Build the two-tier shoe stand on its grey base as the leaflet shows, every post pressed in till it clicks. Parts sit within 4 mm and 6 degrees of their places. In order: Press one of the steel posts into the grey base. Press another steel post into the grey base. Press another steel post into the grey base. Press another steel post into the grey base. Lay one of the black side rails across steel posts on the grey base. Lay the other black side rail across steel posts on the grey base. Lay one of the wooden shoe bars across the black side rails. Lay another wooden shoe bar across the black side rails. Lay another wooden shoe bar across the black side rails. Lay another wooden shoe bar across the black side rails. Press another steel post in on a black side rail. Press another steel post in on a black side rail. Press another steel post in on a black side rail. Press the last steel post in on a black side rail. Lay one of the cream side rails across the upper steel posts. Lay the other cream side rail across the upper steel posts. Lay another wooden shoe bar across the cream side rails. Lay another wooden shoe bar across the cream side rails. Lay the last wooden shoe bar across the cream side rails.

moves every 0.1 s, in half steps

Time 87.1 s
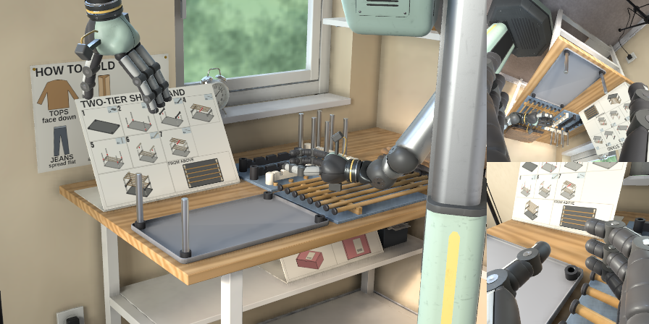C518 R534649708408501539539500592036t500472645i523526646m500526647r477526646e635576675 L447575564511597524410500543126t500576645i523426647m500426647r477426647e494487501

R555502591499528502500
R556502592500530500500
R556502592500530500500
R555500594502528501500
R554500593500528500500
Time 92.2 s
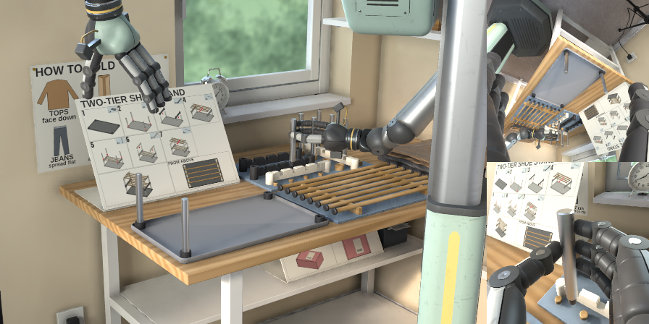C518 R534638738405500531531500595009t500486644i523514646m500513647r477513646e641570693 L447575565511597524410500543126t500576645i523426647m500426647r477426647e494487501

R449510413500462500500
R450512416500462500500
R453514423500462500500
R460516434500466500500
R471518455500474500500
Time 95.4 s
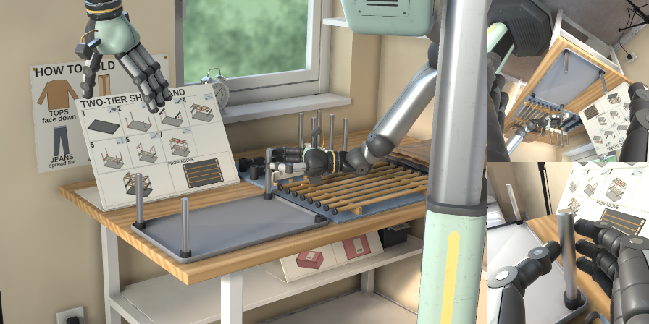C518 R519651712400501490490499600014t500484645i523516646m500516647r477515647e627576705 L447575565511597524410500543126t500576645i523426647m500426647r477426647e494487501

R522496502t500496500i500505500m500505500r500505500
R539496505500502500500t500490500i500508500m500510500r500508500
R549492511500508500500t500489500i500510500m500511500r500510500
R555488521500516500500t500491500i500507500m500507500
R562488540500526500500
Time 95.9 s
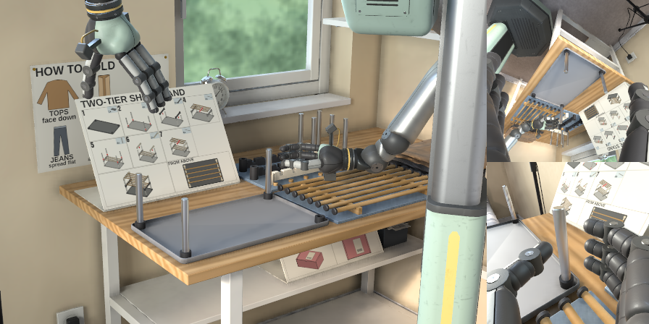C518 R531649715400501498498499600034t500474645i523525646m500526647r477525646e634573703 L447575565511597524410500543126t500576645i523426647m500426647r477426647e494487501

R570492558502534501500
R572496571501536503500
R570500577499538502500
R566502580499538502500
R567504582500538500500
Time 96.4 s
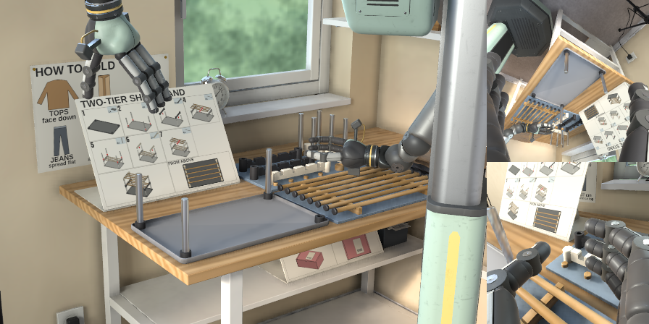C518 R549648736405500531531499595036t500472645i523526646m500526647r477526646e640571688 L447575565511597524410500543126t500576645i523426647m500426647r477426647e494487501

R568504581500538500500
R568504581500538500500
R565502581499538502500e484516469
R567502582499540502500e480518474
R564502580500538500500
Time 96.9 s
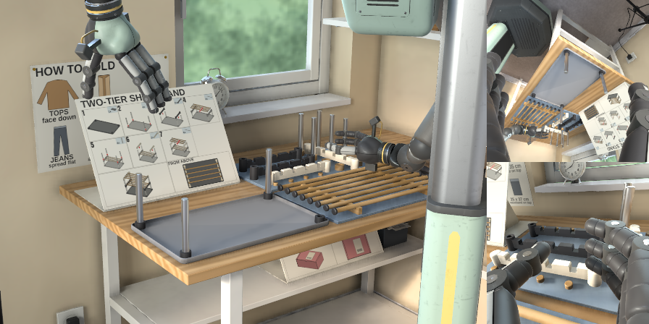C518 R568649758422500562562500578036t500472645i523526646m500526647r477526646e637574679 L447575565511597524410500543126t500576645i523426647m500426647r477426647e494487501

R564504583500538500500
R563504582499538502500
R557502583502540501500
R546502579500538500500
R534502576500534500500
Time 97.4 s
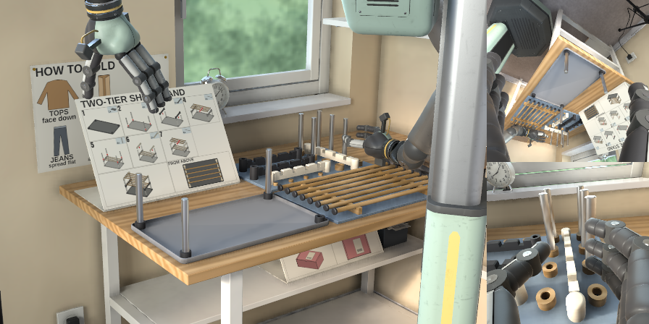C518 R583649781447500585585500553036t500472645i523526646m500526647r477526646e629580677 L447575565511597524410500543126t500576645i523426647m500426647r477426647e494487501

R517502561500526500500
R501502540500518500500
R498500520
hold
hold
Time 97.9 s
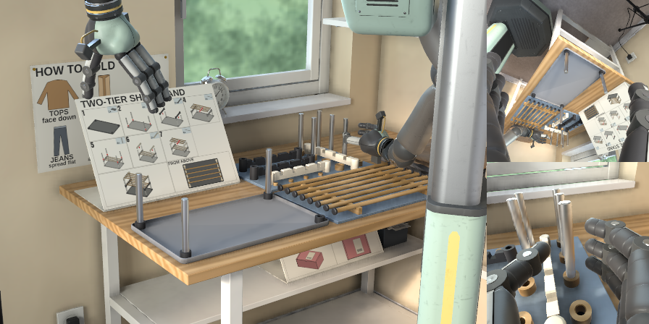C518 R584650788456499590590500544036t500472645i523526646m500526647r477526646e623584679 L447575565511597524410500543126t500576645i523426647m500426647r477426647e494487501

R503498499
R501500503t500501500i500499500m500498499r500499500
R491502523t500504500i500496500m500494499r500496500
R480502541499502502500m500495500
R478500545t500504500i500496500m500496500r500496500
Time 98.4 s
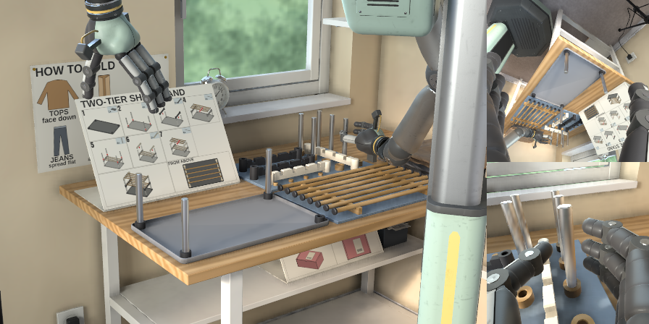C518 R581650794457499590590500543029t500475645i523523646m500522646r477523646e621585682 L447575565511597524410500543126t500576645i523426647m500426647r477426647e494487501

R486500536t500504500i500496500m500496500r500496500
R493500519t500504500i500496500m500495500r500496500
Rt500504500i500496500r500496500
Rt500504500i500496500m500496500r500496500
Rt500504500i500496500m500495500r500496500
